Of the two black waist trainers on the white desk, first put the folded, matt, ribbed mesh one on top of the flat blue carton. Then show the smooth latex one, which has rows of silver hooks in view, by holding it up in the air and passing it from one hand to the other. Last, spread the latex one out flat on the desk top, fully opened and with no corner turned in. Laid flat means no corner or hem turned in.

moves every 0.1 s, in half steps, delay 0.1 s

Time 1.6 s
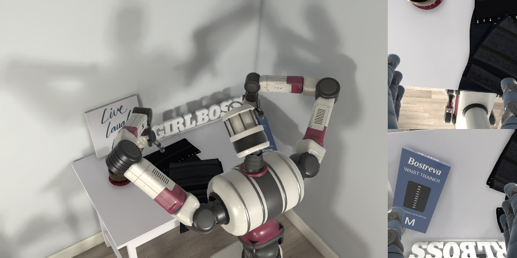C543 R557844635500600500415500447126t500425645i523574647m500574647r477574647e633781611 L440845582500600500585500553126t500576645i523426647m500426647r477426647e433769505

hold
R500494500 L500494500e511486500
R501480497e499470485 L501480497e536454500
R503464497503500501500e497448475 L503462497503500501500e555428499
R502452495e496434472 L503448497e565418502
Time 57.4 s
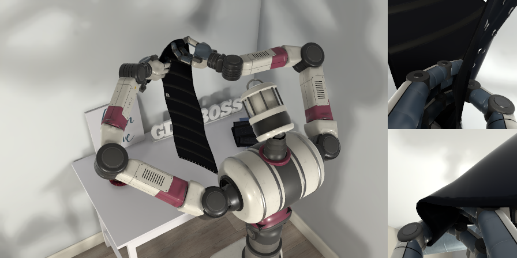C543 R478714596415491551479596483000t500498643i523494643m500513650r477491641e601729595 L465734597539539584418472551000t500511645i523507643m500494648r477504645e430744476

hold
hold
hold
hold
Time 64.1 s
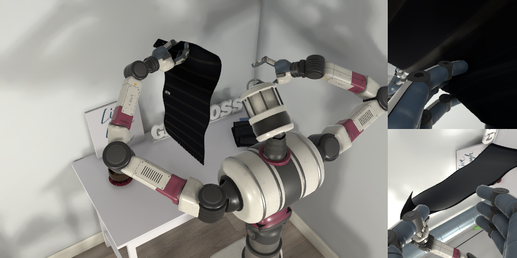C543 R560755605417542537527588461063t500459645i523540646m500540647r477540647e677770579 L485724608574502568459422547000t500507643i523509642m500491650r477511641e431765502

R588556532490496478500t500491500i500509500m500509500r500509500 L516490509517512505500
R587554530490496478500t500498500i500502500m500502500r500502500 L516490509517510505500
R587554530490496478500t500491500i500509500m500508500r500509500 L516492509517510505500
R588556532490496478500t500498500i500502500m500502500r500502500 L516492509515512505500
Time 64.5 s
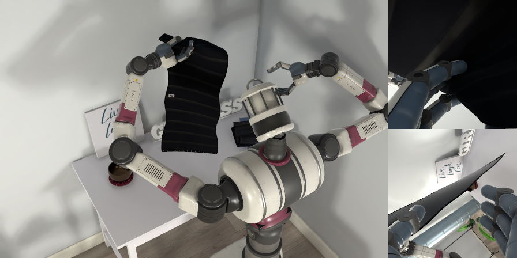C543 R579767612423556531541581457075t500453645i523546647m500546647r477546647e683783571 L489722610580497560467414540000t500507643i523508642m500491650r477512641e435768510

R590556531490498478500t500491500i500508500m500508500r500508500 L513492508512510504500
R590556531490498478500t500498500i500501500m500501500r500501500e510518475 L508494505510506503500
R588556532489496476500t500491500i500508500m500508500r500508500e510512480 L504496501
R586554533489496476500e507506485 L502498499
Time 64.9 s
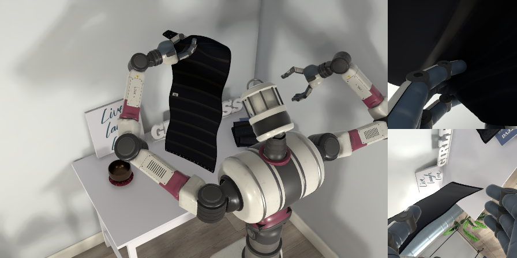C543 R598779618431568524553571453086t500447645i523551647m500551647r477551647e686790565 L492721612584495554473410534000t500506643i523507643m500490650r477512641e439769515

R562540524492498484500 L500500500502500499500
R528518511
L500498500
hold
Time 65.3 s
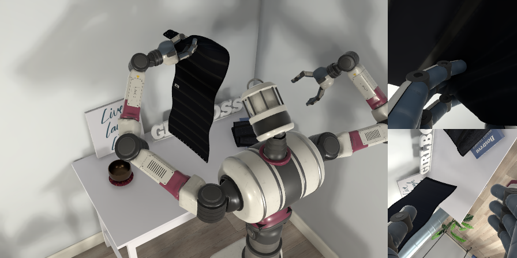C543 R611788623438576518561562451097t500442646i523557647m500557647r477557647e687791562 L492721612584494553473410533000t500506643i523508643m500490650r477512641e439769515

hold
hold
hold
hold
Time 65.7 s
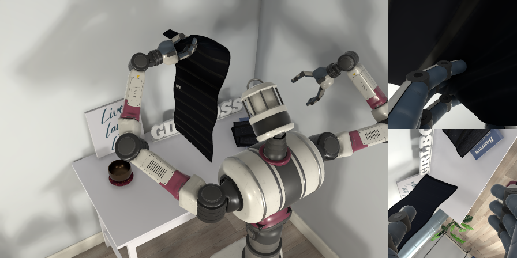C543 R611788623438576519561562451098t500441646i523557647m500557647r477557647e687791563 L492721612584494553473410533000t500506643i523507643m500490650r477512641e439769515

hold
hold
hold
hold
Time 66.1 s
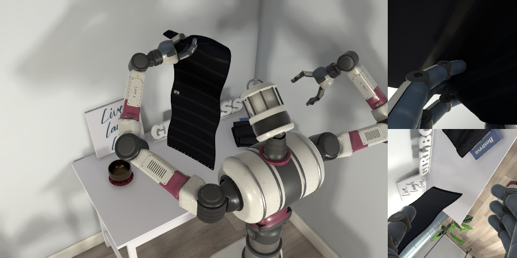C543 R611788623438576519561562451098t500441646i523557647m500557647r477557647e687791563 L492721612584494553473410533000t500506643i523507643m500490650r477512641e439769515

hold
hold
hold
hold
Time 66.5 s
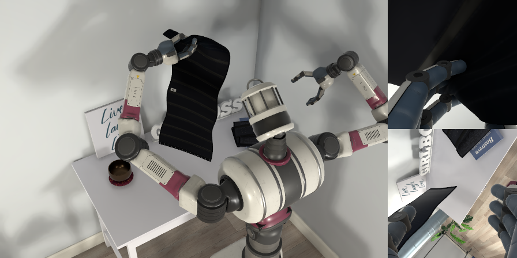C543 R611788623438576519561562451098t500441646i523557647m500557647r477557647e687791563 L492721612584494553473410533000t500506643i523507643m500490650r477512641e439769515

hold
hold
hold
hold
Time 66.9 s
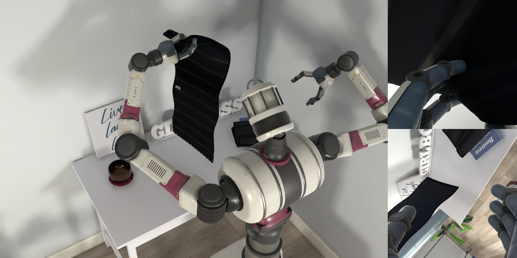C543 R611788623438576519561562451098t500441646i523557647m500557647r477557647e687791563 L492721612584494553473410533000t500506643i523507643m500490650r477512641e439769515

hold
hold
hold
hold
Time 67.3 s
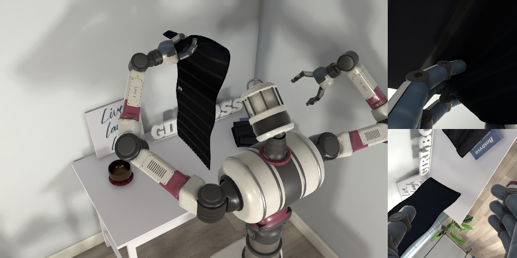C543 R611788623438576519561562451098t500441646i523557647m500557647r477557647e687791563 L492721612584494553473410533000t500506643i523507643m500490650r477512641e439769515

hold
hold
hold
hold
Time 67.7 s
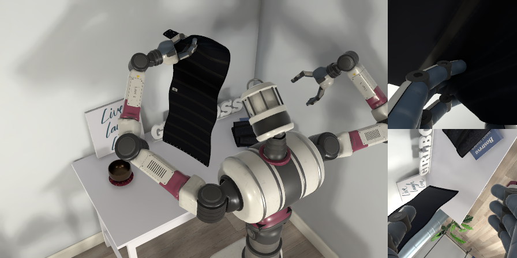C543 R611788623438576519561562451098t500441646i523557647m500557647r477557647e687791563 L492721612584494553473410533000t500506643i523507643m500490650r477512641e439769515

hold
hold
hold
hold
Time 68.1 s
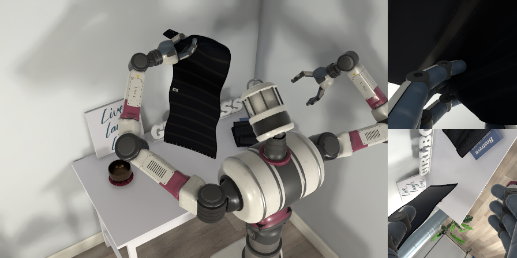C543 R611788623438576519561562451098t500441646i523557647m500557647r477557647e687791563 L492721612584494553473410533000t500506643i523507643m500490650r477512641e439769515

hold
hold
hold
hold
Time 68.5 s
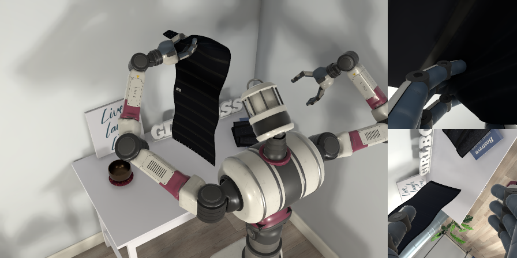C543 R611788623438576519561562451098t500441646i523557647m500557647r477557647e687791563 L492721612584494553473410533000t500506643i523507643m500490650r477512641e439769515

hold
hold
hold
hold
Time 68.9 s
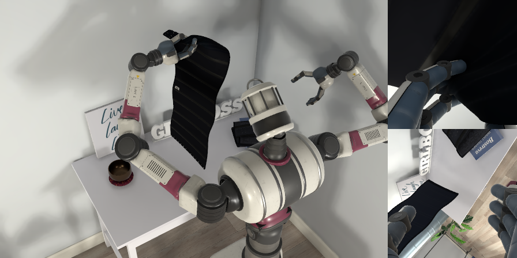C543 R611788623438576519561562451098t500441646i523557647m500557647r477557647e687791563 L492721612584494553473410533000t500506643i523507643m500490650r477512641e439769515

hold
hold
hold
hold
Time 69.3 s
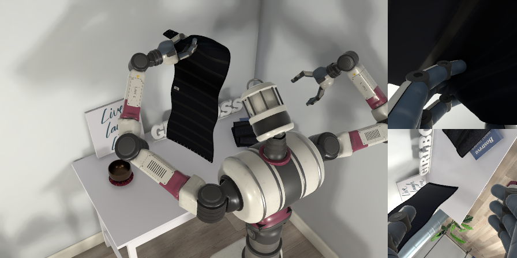C543 R611788623438576519561562451098t500441646i523557647m500557647r477557647e687791563 L492721612584494553473410533000t500506643i523507643m500490650r477512641e439769515

hold
hold
hold
hold
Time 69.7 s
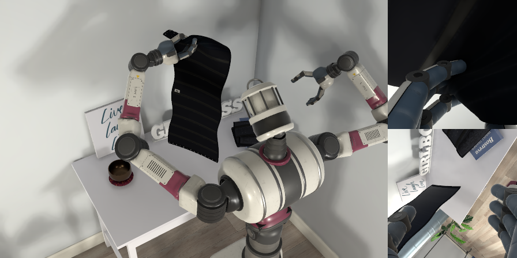C543 R611788623438576519561562451098t500441646i523557647m500557647r477557647e687791563 L492721612584494553473410533000t500506643i523507643m500490650r477512641e439769515

hold
hold
hold
hold
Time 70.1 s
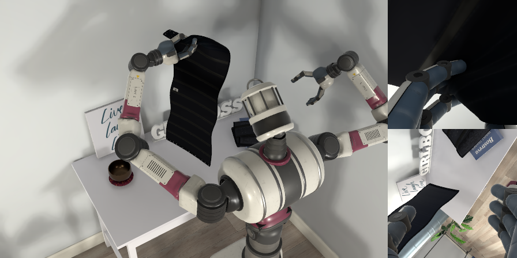C543 R611788623438576519561562451098t500441646i523557647m500557647r477557647e687791563 L492721612584494553473410533000t500506643i523507643m500490650r477512641e439769515

hold
hold
hold
hold
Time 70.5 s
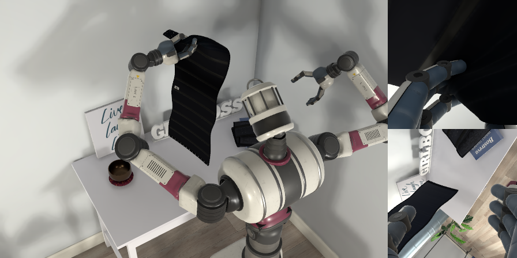C543 R611788623438576519561562451098t500441646i523557647m500557647r477557647e687791563 L492721612584494553473410533000t500506643i523507643m500490650r477512641e439769515

hold
hold
hold
hold
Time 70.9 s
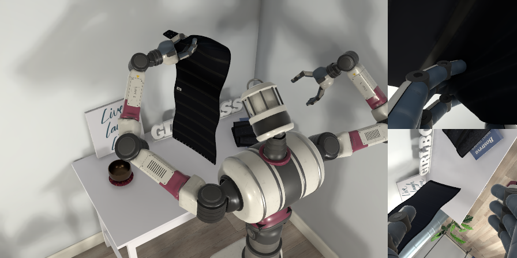C543 R611788623438576519561562451098t500441646i523557647m500557647r477557647e687791563 L492721612584494553473410533000t500506643i523507643m500490650r477512641e439769515

hold
hold
hold
hold
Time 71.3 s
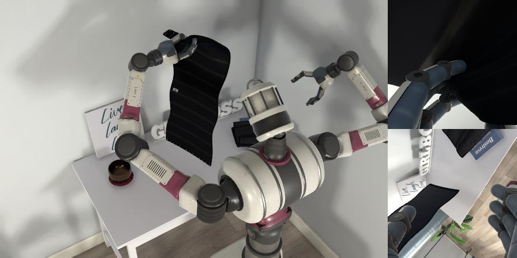C543 R611788623438576519561562451098t500441646i523557647m500557647r477557647e687791563 L492721612584494553473410533000t500506643i523507643m500490650r477512641e439769515

hold
hold
hold
hold
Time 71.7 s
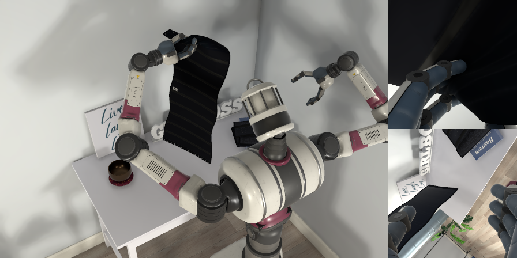C543 R611788623438576519561562451098t500441646i523557647m500557647r477557647e687791563 L492721612584494553473410533000t500506643i523507643m500490650r477512641e439769515

hold
hold
hold
hold
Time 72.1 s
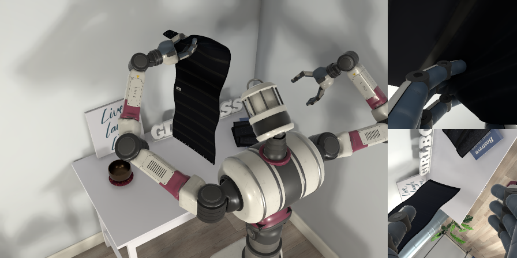C543 R611788623438576519561562451098t500441646i523557647m500557647r477557647e687791563 L492721612584494553473410533000t500506643i523507643m500490650r477512641e439769515

hold
hold
hold
hold
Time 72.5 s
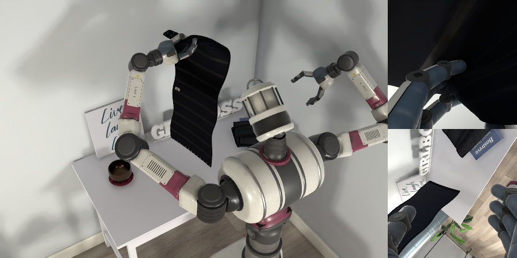C543 R611788623438576519561562451098t500441646i523557647m500557647r477557647e687791563 L492721612584494553473410533000t500506643i523507643m500490650r477512641e439769515

hold
hold
hold
hold
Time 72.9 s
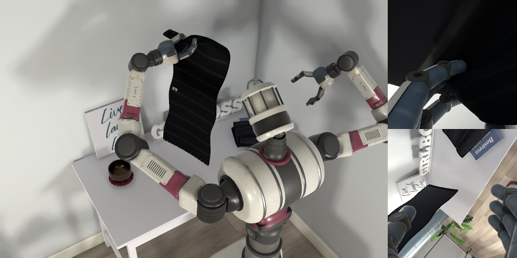C543 R611788623438576519561562451098t500441646i523557647m500557647r477557647e687791563 L492721612584494553473410533000t500506643i523507643m500490650r477512641e439769515

hold
hold
hold
hold
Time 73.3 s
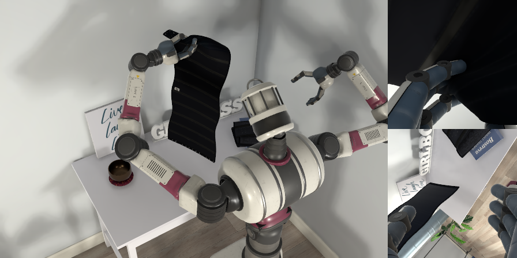C543 R611788623438576519561562451098t500441646i523557647m500557647r477557647e687791563 L492721612584494553473410533000t500506643i523507643m500490650r477512641e439769515

hold
hold
hold
hold
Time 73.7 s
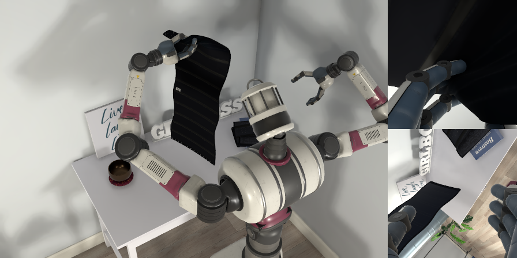C543 R611788623438576519561562451098t500441646i523557647m500557647r477557647e687791563 L492721612584494553473410533000t500506643i523507643m500490650r477512641e439769515

hold
hold
hold
hold
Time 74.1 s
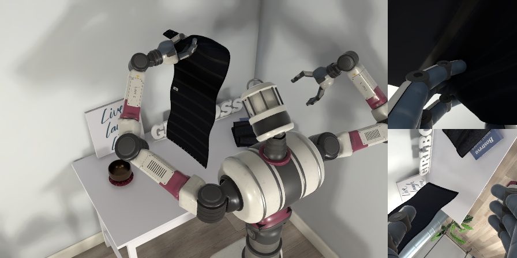C543 R611788623438576519561562451098t500441646i523557647m500557647r477557647e687791563 L492721612584494553473410533000t500506643i523507643m500490650r477512641e439769515

hold
hold
hold
hold
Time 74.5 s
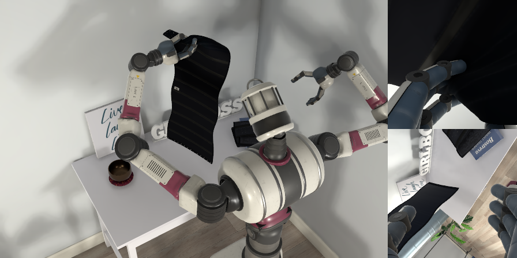C543 R611788623438576519561562451098t500441646i523557647m500557647r477557647e687791563 L492721612584494553473410533000t500506643i523507643m500490650r477512641e439769515

hold
hold
hold
hold
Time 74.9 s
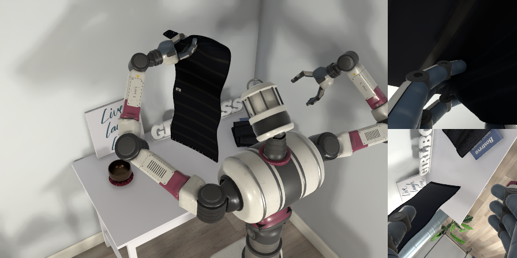C543 R611788623438576519561562451098t500441646i523557647m500557647r477557647e687791563 L492721612584494553473410533000t500506643i523507643m500490650r477512641e439769515

hold
hold
hold
hold
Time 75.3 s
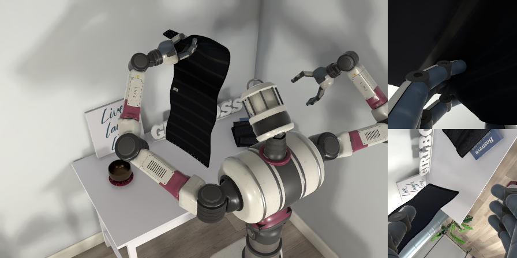C543 R611788623438576519561562451098t500441646i523557647m500557647r477557647e687791563 L492721612584494553473410533000t500506643i523507643m500490650r477512641e439769515

hold
hold
hold
hold
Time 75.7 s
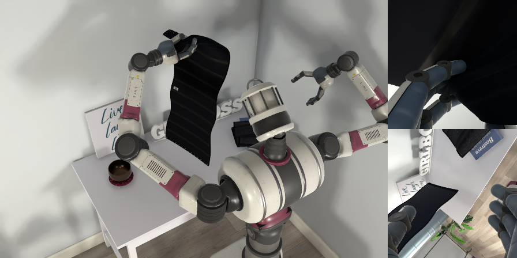C543 R611788623438576519561562451098t500441646i523557647m500557647r477557647e687791563 L492721612584494553473410533000t500506643i523507643m500490650r477512641e439769515

hold
hold
hold
hold
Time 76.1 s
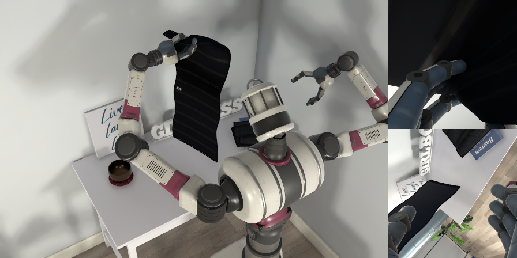C543 R611788623438576519561562451098t500441646i523557647m500557647r477557647e687791563 L492721612584494553473410533000t500506643i523507643m500490650r477512641e439769515

hold
hold
hold
hold
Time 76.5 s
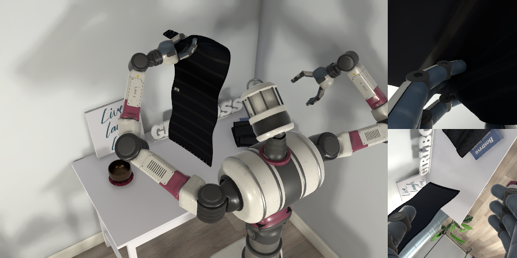C543 R611788623438576519561562451098t500441646i523557647m500557647r477557647e687791563 L492721612584494553473410533000t500506643i523507643m500490650r477512641e439769515

hold
hold
hold
hold
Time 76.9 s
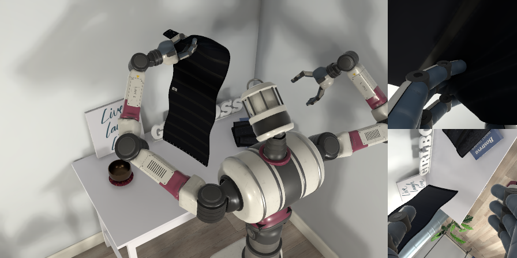C543 R611788623438576519561562451098t500441646i523557647m500557647r477557647e687791563 L492721612584494553473410533000t500506643i523507643m500490650r477512641e439769515

hold
hold
hold
hold
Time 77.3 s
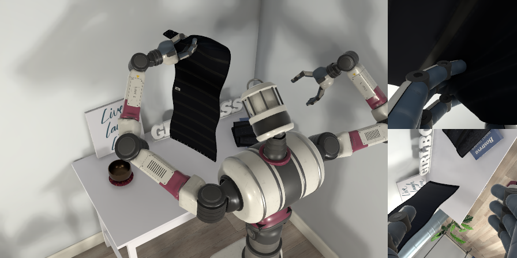C543 R611788623438576519561562451098t500441646i523557647m500557647r477557647e687791563 L492721612584494553473410533000t500506643i523507643m500490650r477512641e439769515

hold
hold
hold
hold
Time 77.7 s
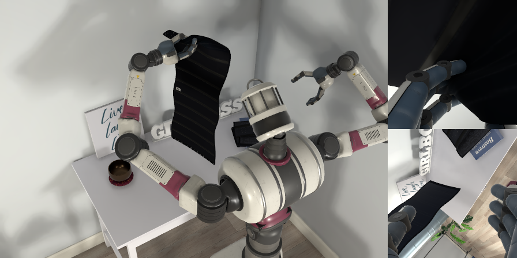C543 R611788623438576519561562451098t500441646i523557647m500557647r477557647e687791563 L492721612584494553473410533000t500506643i523507643m500490650r477512641e439769515

hold
hold
hold
hold
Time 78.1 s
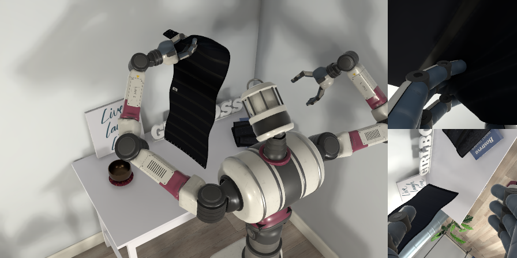C543 R611788623438576519561562451098t500441646i523557647m500557647r477557647e687791563 L492721612584494553473410533000t500506643i523507643m500490650r477512641e439769515

hold
hold
hold
hold
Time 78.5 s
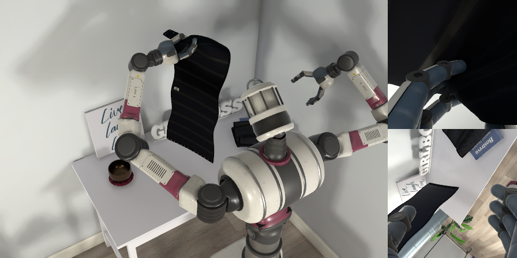C543 R611788623438576519561562451098t500441646i523557647m500557647r477557647e687791563 L492721612584494553473410533000t500506643i523507643m500490650r477512641e439769515

hold
hold
hold
hold
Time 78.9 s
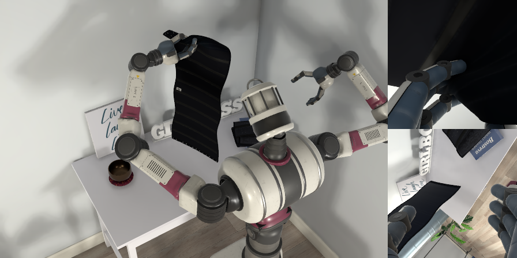C543 R611788623438576519561562451098t500441646i523557647m500557647r477557647e687791563 L492721612584494553473410533000t500506643i523507643m500490650r477512641e439769515

hold
hold
hold
hold
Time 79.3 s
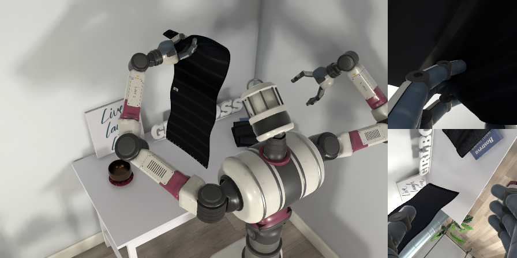C543 R611788623438576519561562451098t500441646i523557647m500557647r477557647e687791563 L492721612584494553473410533000t500506643i523507643m500490650r477512641e439769515

hold
hold
hold
hold
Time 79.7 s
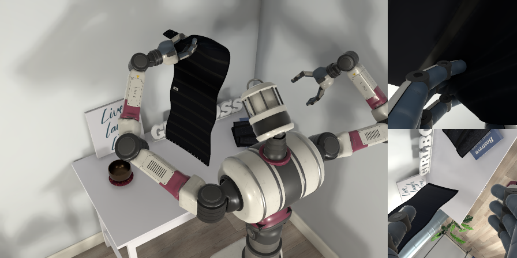C543 R611788623438576519561562451098t500441646i523557647m500557647r477557647e687791563 L492721612584494553473410533000t500506643i523507643m500490650r477512641e439769515

hold
hold
hold
hold
